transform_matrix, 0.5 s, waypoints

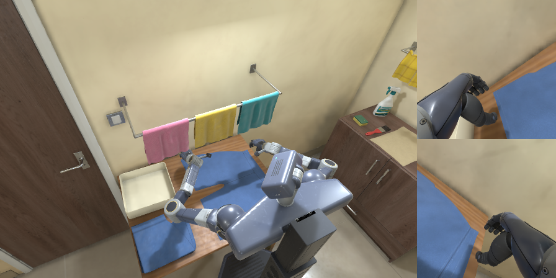R 579 -266 891, 26 0 -97, 97 0 26, 57, tips 15 11 124, 21 83 125, 4 83 125, -12 84 122, -28 85 109. L 689 168 893, 26 0 -97, -97 1 -26, 57, tips 15 -11 125, 21 -83 125, 4 -83 125, -12 -84 122, -27 -85 110. Base. Camera -299 491 2159, 63 -30 -72, -43 -90 0
right matrix: -0.003 0.967 0.255 0.579 1.000 0.003 0.003 -0.266 0.002 0.255 -0.967 0.891; gripper: 0.057; thumb: 0.015 0.011 0.124; index: 0.021 0.083 0.125; middle: 0.004 0.083 0.125; ring: -0.012 0.084 0.122; little: -0.028 0.085 0.109
left matrix: -0.006 -0.966 0.257 0.689 -1.000 0.006 -0.001 0.168 -0.001 -0.257 -0.966 0.893; gripper: 0.057; thumb: 0.015 -0.011 0.125; index: 0.021 -0.083 0.125; middle: 0.004 -0.083 0.125; ring: -0.012 -0.084 0.122; little: -0.027 -0.085 0.110
base: 0.000 0.000 0.000

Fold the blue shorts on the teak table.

right matrix: -0.003 0.967 0.256 0.579 1.000 0.003 0.003 -0.266 0.002 0.256 -0.967 0.892; thumb: 0.015 0.011 0.125; ring: -0.012 0.083 0.122; little: -0.027 0.085 0.109
left matrix: -0.006 -0.966 0.258 0.689 -1.000 0.006 -0.001 0.168 -0.001 -0.258 -0.966 0.894; ring: -0.012 -0.083 0.122
base: 0.054 0.000 -0.001
